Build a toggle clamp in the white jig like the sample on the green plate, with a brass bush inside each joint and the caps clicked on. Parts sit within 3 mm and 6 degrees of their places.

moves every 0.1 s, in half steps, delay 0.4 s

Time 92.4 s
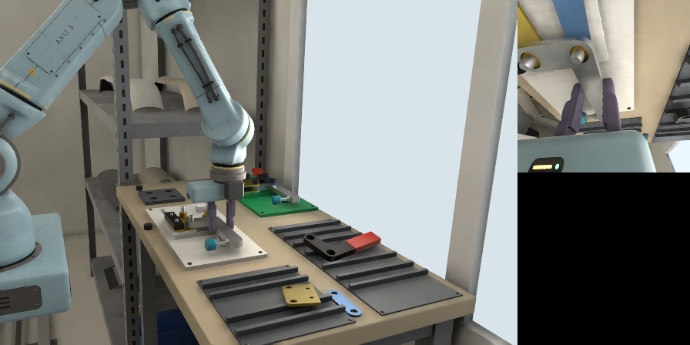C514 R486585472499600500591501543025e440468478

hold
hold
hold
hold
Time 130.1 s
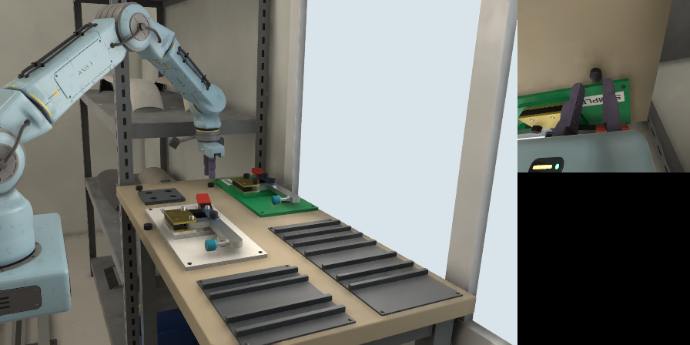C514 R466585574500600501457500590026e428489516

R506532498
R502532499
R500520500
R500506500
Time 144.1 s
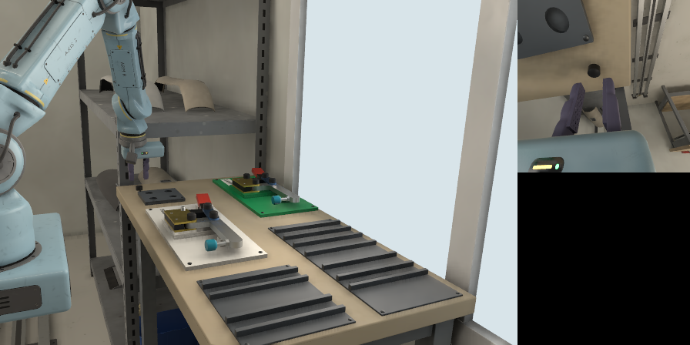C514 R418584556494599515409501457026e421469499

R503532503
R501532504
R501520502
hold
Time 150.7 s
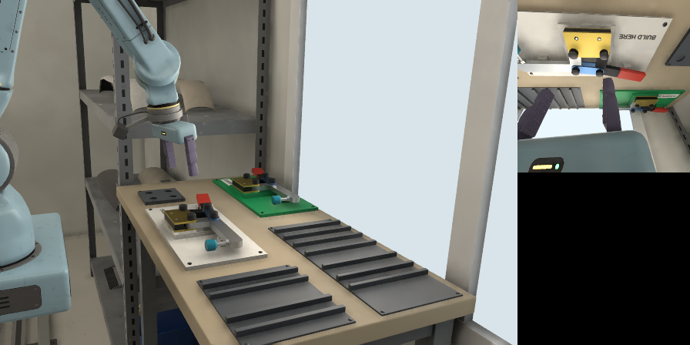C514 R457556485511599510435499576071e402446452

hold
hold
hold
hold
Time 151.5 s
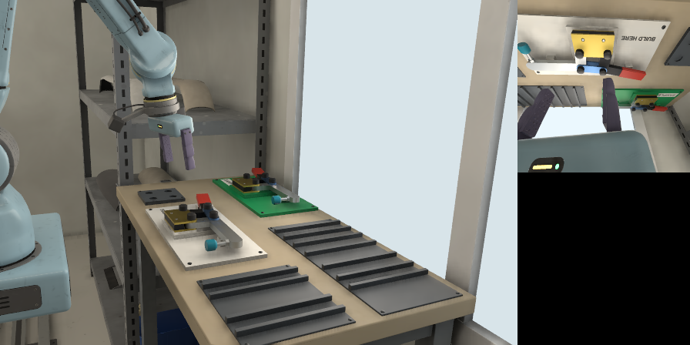C514 R456555484511599509435500576071e401446451

hold
hold
hold
hold
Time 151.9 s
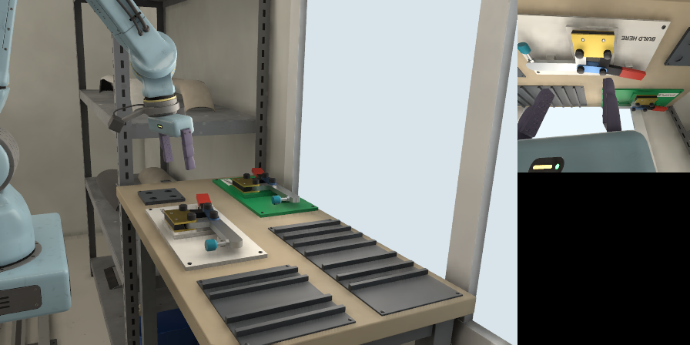C514 R456555484511599509435500576071e401446451

done
